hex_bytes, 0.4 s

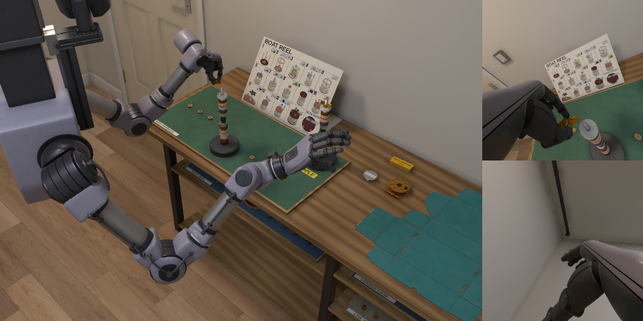R 233 874 1031, 98 18 0, 18 -98 -2, 96, tips 15 -12 123, 26 105 124, 5 106 125, -16 106 122, -40 102 103. L -109 1042 1654, 10 99 -3, -46 2 -89, 6, tips 15 -32 125, 22 -61 126, 5 -44 65, -12 -42 58, -28 -40 52. Base. Camera 1369, -1 66 75, 100 1 0

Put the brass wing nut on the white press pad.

8008008008008008000008008008008008008008008008008008008008008008008C282883B8147DD804FFF800800800800800800800800800800800800800800800800800800
